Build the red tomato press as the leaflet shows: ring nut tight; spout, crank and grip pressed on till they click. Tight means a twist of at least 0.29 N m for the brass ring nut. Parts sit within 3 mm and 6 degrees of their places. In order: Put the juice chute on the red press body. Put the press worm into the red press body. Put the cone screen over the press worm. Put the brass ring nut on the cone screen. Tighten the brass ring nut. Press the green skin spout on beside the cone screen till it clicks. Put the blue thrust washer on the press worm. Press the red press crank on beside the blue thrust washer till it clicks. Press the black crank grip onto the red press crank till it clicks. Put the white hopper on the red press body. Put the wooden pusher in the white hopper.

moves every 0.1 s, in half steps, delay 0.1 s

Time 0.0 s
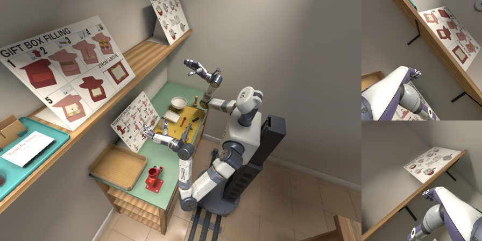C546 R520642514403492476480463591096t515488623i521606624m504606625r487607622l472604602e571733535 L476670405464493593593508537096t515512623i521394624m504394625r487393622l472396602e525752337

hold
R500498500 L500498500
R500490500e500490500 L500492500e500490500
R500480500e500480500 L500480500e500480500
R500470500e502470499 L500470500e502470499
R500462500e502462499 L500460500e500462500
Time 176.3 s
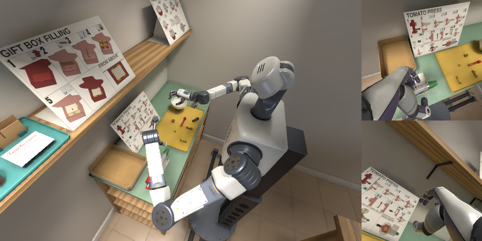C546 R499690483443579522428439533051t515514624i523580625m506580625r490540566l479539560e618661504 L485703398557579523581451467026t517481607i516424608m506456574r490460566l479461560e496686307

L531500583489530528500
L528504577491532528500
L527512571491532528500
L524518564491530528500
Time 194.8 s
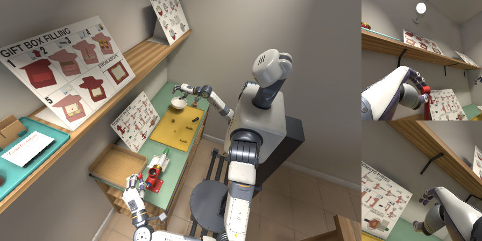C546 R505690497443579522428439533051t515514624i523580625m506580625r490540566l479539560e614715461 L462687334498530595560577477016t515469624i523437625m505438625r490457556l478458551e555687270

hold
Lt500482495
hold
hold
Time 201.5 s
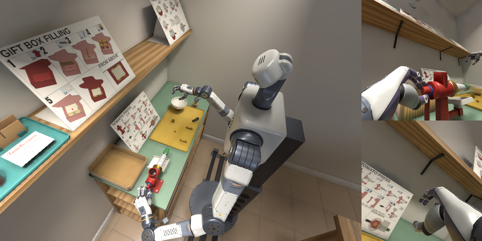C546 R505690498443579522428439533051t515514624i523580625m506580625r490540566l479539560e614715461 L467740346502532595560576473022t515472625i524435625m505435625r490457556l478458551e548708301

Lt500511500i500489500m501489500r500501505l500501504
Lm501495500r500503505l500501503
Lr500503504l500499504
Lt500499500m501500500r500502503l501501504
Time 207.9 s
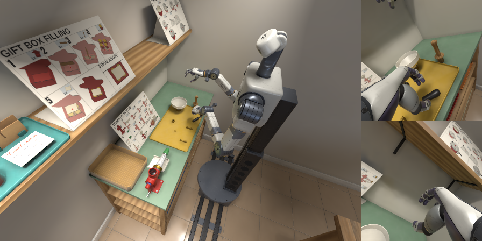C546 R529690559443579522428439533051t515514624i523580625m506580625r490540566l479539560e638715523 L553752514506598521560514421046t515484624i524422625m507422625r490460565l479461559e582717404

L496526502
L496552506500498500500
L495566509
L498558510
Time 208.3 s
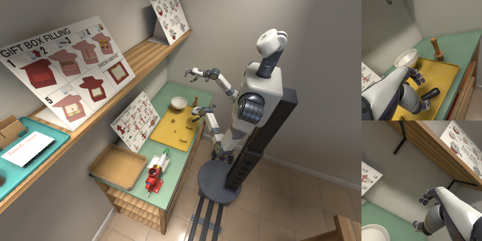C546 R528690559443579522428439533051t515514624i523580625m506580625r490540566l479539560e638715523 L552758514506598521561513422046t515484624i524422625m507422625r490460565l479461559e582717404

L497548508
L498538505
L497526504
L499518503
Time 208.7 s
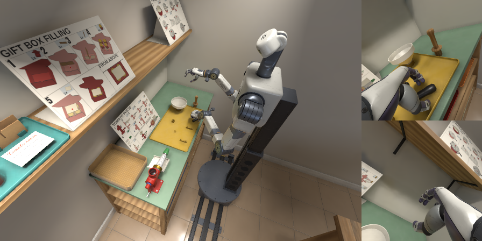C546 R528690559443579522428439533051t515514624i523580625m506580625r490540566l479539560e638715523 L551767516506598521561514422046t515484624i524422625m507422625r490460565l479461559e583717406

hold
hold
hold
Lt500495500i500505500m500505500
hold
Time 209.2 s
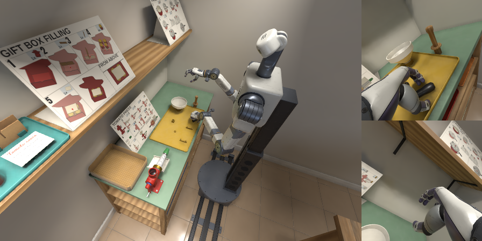C546 R528690559443579522428439533051t515514624i523580625m506580625r490540566l479539560e638715523 L551768516505598521561514422046t515484624i524422625m507422625r490460565l479461559e583717406

Lt500495500i500505500m500505500
Lt500496500i500505500m500505500
Lt500496500i500504500m500505500
Lt500496500i500504500m500505500
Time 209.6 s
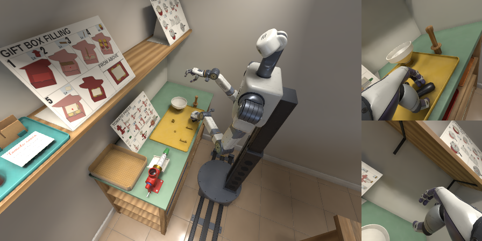C546 R528690559443579522428439533051t515514624i523580625m506580625r490540566l479539560e638715523 L551768516505598521561514422034t515478624i524429625m506429625r490460565l479461559e583717406

Lt500496500i500505500m500505500
Lt500496500m500505500
Lt500496500i500505500m500505500
Lt500495500i500505500m500501500
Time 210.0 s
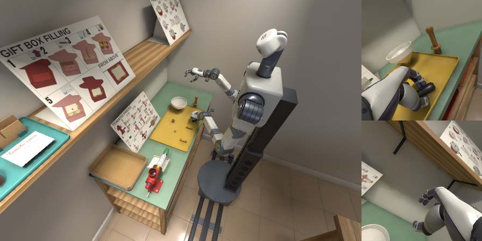C546 R528690559443579522428439533051t515514624i523580625m506580625r490540566l479539560e638715523 L551768516505598521561514422024t515473625i524434625m506435625r490460565l479461559e583717406

Lt500495500i500505500m500499500
Lt500495500i499500500
Lt500495498i499503499m500504499
Lt501489497i499506498m499507498r500499498l500499498
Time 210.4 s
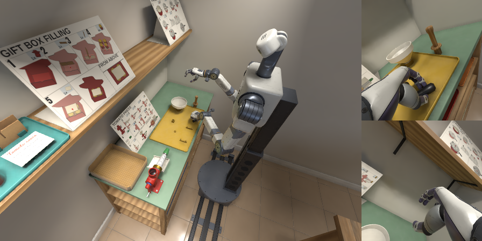C546 R528690559443579522428439533051t515514624i523580625m506580625r490540566l479539560e638715523 L551768516505598521561514422019t515470625i524436626m507435625r490460565l479461559e583717406

L500498500t501485495i499510497m499510497r500500497l501500497
L500486500m499508497
L500468500t501484495i498510497m500508497r500500497l501499498
L503444496497508504500t502483495r500500497l501499498
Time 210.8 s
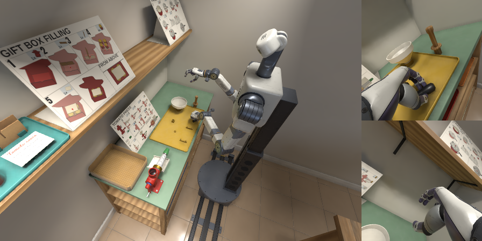C546 R528690559443579522428439533051t515514624i523580625m506580625r490540566l479539560e638715523 L551767516505598521561514422016t515469624i524438625m506438625r490460563l479461557e583717406

L507424492492516506500l500500498
L511408486487526510500i499509497r500500497l500500498
L515402480483532510500e439490493
L517402479482538513500r500499497l500499498
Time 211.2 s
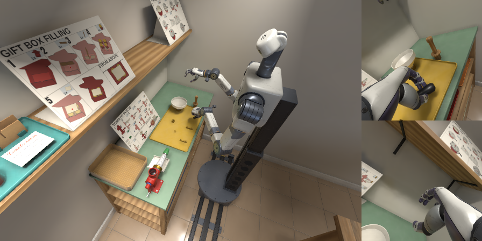C546 R528690559443579522428439533051t515514624i523580625m506580625r490540566l479539560e638715523 L553752514503599516551512415016t515469624i523438625m506438625r490460559l479460554e576716404

L516400477481538511500
L517402479481538511500
L517400479481538511500r500499499l500499498
L517400479482538513500
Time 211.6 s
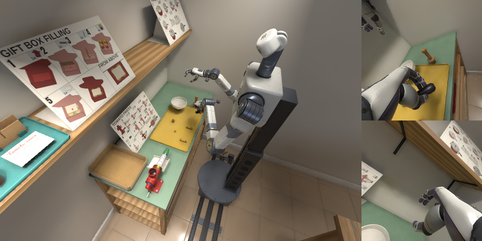C546 R528690559443579522428439533051t515514624i523580625m506580625r490540566l479539560e638715523 L556733509497600504528505404016t515469624i524438625m506438625r490459557l478459552e564713407

L517400479480538514500
L516400477479540512500r499499499e434462551
L516402477479540512500e411444551
L510410471481538511500e393426540
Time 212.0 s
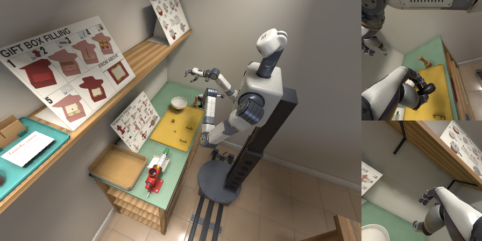C546 R528690559443579522428439533051t515514624i523580625m506580625r490540566l479539560e638715523 L559714505488599494503494400016t515469624i524438625m506438625r490458556l478458551e551706416

L503420465482538513500e388414529
L495432456481538511500e394410515
L489440450479538512500e402406502
L481452442479536512500e409406486
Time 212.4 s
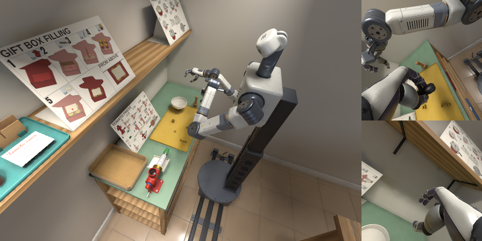C546 R528690559443579522428439533051t515514624i523580625m506580625r490540566l479539560e638715523 L559700497476596487479482404016t515469624i524438625m506438625r490458556l478458551e531689419

L476464436481536511500e416406467
L468476429481536511500e422406448
L460486421481538511500e432408432
L454494413481538511500e451428421
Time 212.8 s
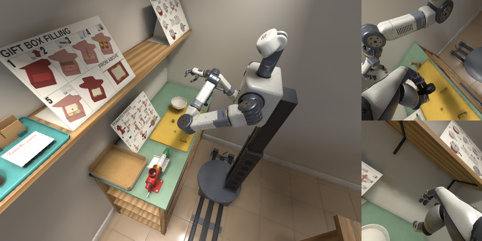C546 R528690559443579522428439533051t515514624i523580625m506580625r490540566l479539560e638715523 L553693484464592482459467415016t515469624i524438625m506438625r490458556l478458551e516671410

L453498410481538511500
L452500408481536511500
L451500410482536513500
L451502410480536514500
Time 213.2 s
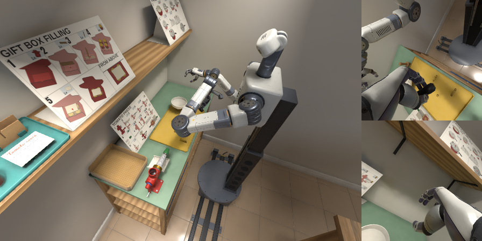C546 R528690559443579522428439533051t515514624i523580625m506580625r490540566l479539560e638715523 L544692467452586482443454432016t515469624i524438625m506438625r490458556l478458551e511664394

L451502410480538514500
L451502410479538512500
L450502409482538513500
L452502408482536513500
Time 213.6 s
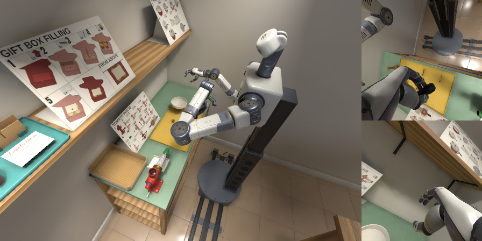C546 R528690559443579522428439533051t515514624i523580625m506580625r490540566l479539560e638715523 L534693450441579486433441455016t515469624i524438625m506438625r490458556l478458551e512658376

L452502408482536513500
L449502411482536513500
L447506417480538514500
L442514425480538514500
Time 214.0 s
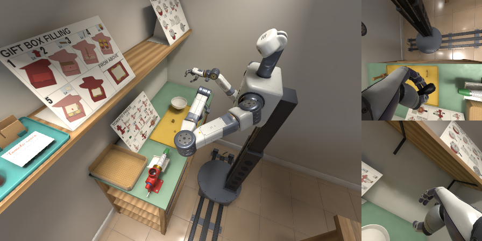C546 R528690559443579522428439533051t515514624i523580625m506580625r490540566l479539560e638715523 L524693433431572493430432478016t515469624i524438625m506438625r490458556l478458551e518652357

L439522436479538512500
L432534450481536511500
L426542460482536513500
L422550471482538513500
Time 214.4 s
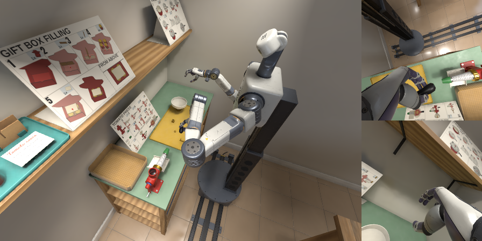C546 R528690559443579522428439533051t515514624i523580625m506580625r490540566l479539560e638715523 L511697422425566502434425505016t515469624i524438625m506438625r490458556l478458551e524650345

L423552477482536513500
L437544484485530511500
L453532489491520509500
L478516495495510504500
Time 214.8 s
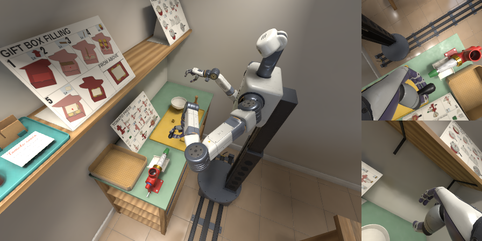C546 R528690559443579522428439533051t515514624i523580625m506580625r490540566l479539560e638715523 L497706418421561512444422526016t515469624i524438625m506438625r490458556l478458551e527650343

L493506499498504501500
hold
hold
hold
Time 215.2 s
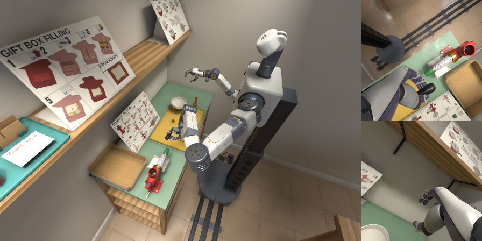C546 R528690559443579522428439533051t515514624i523580625m506580625r490540566l479539560e638715523 L496708418421560514445422529016t515469624i524438625m506438625r490458556l478458551e527650343

B500502500
B500509500
B500520500
B500531500
B500540500
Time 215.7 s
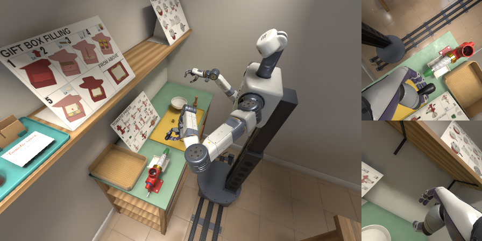C546 R527691555443579521428439533051t515514624i523580625m506580625r490540566l479539560e636715516 L494707414421560513445422529016t515469624i524438625m506438625r490458556l478458551e524650336

B500548499
B500555499
B500561499
B500566500
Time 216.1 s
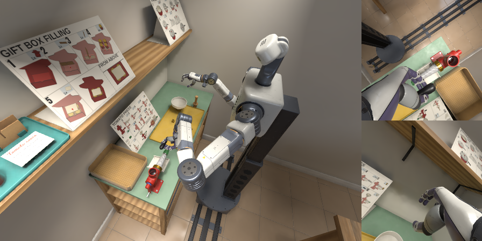C546 R519690535443579522428439533051t515514624i523580625m506580625r490540566l479539560e628715495 L486708393421560514445421529016t515469624i524438625m506438625r490458556l478458551e516650315

B499570500
B499571500
B500571499
B500568499
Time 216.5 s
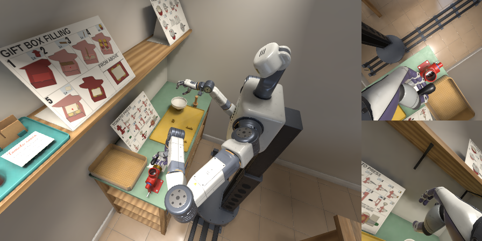C546 R509690507443579522428439533051t515514624i523580625m506580625r490540566l479539560e617715467 L476708366421560514445421529016t515469624i524438625m506438625r490458556l478458551e505650287

B500564499
B500560500
B500554500
B500547500
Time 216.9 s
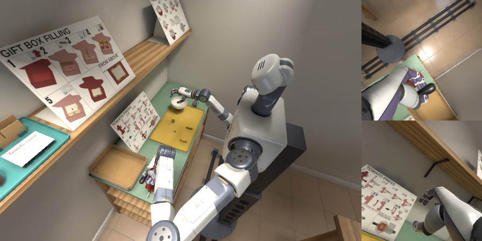C546 R499690483443579522428439533051t515514624i523580625m506580625r490540566l479539560e608715444 L466708341421560514445422529016t515469624i524438625m506438625r490458556l478458551e496650264

B500537500
B500528500
B500517500
B500507499
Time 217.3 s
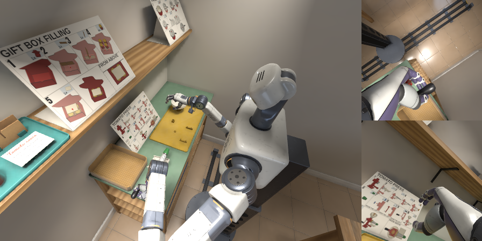C546 R494690468443579522428439533051t515514624i523580625m506580625r490540566l479539560e603715432 L460708327421560514445421529016t515469624i524438625m506438625r490458556l478458551e491650252

hold
hold
hold
hold
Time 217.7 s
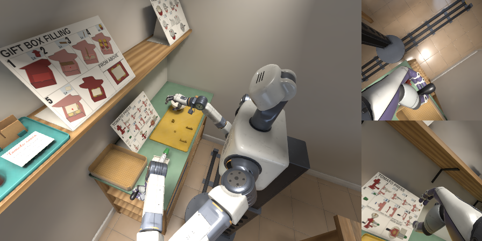C546 R494690469443579522428439534051t515514624i523580625m506580625r490540566l479539560e604715432 L461707328421560514446421529016t515469624i524438625m506438625r490458556l478458551e491650252

hold
L499530498
L500560500
L502592499
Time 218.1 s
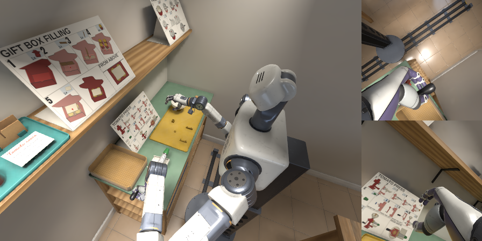C546 R494690468443579522428439534051t515514624i523580625m506580625r490540566l479539560e603715432 L460711327421560514445422529016t515469624i524438625m506438625r490458556l478458551e491652253

L501606497
L500612496
L500614496
L501612497
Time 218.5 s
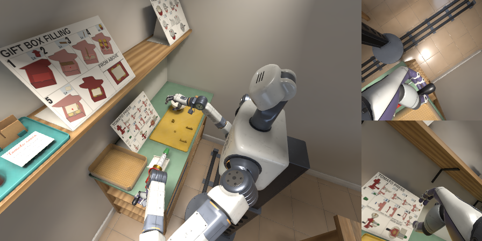C546 R494690468443579522428439534051t515514624i523580625m506580625r490540566l479539560e603715432 L460731327421560514446421529016t515469624i524438625m506438625r490458556l478458551e492661255

L504614498
L503614496
L502610499
L504590509
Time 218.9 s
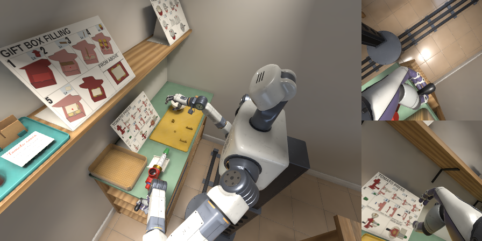C546 R494690469443579522428439534051t515514624i523580625m506580625r490540566l479539560e603715432 L460753326421560514446421529016t515469624i524438625m506438625r490458556l478458551e494670260

L510564522
L510532526
L511512523
L506502513
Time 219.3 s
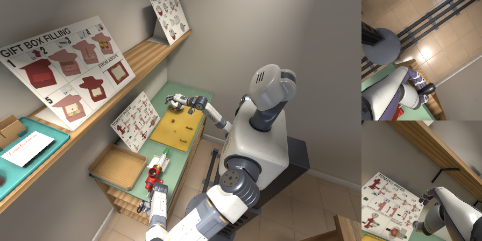C546 R494690469443579522428439534051t515514624i523580625m506580625r490540566l479539560e603715432 L462764330421560514446421529016t515469624i524438625m506438625r490458556l478458551e494676265

L503500505
hold
hold
hold
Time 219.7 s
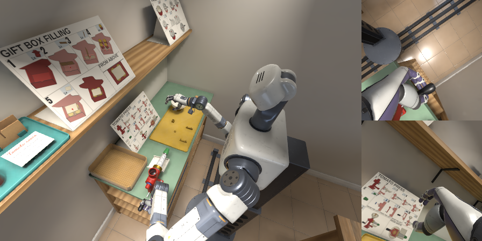C546 R494690468443579522428439534051t515514624i523580625m506580625r490540566l479539560e603715432 L462764331421560514446421529016t515469624i524438625m506438625r490458556l478458551e494676266

hold
L500498500500498500500
L504498503502496499500
L505498506502496499500
L507498510504496498500
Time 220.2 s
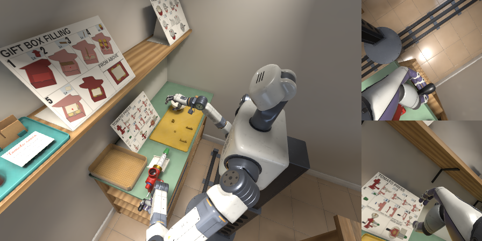C546 R494690468443579522428439534051t515514624i523580625m506580625r490540566l479539560e604715432 L463764331421560513445421528016t515469624i524438625m506438625r490458556l478458551e494676266

L507496510502494499500
L507498510502496499500
L505500511
L505500511
